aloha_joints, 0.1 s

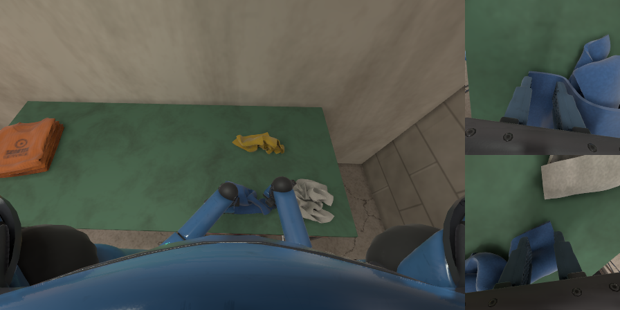R joints -7 -14 100 0 -87 -128, 341 -185 862, 0 0 -100, -71 -71 1, 32. L joints -39 -5 90 0 -85 -52, 324 16 850, 0 0 -100, 100 -2 0, 31. Torso joints 840. Base. Head 0 60. Camera 96 0 1749, 50 0 -87, 0 -100 0
[-0.688, -0.095, 1.572, -0.001, -1.476, -0.908, 0.33, -0.121, -0.242, 1.749, -0.003, -1.510, -2.234, 0.35, 0.840, 0.000, 0.000, 0.000, -0.001, 1.051]

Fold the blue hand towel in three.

[-0.687, -0.092, 1.549, -0.001, -1.455, -0.908, 0.33, -0.137, -0.236, 1.701, -0.004, -1.469, -2.322, 0.35, 0.840, 0.000, 0.000, 0.000, -0.001, 1.051]
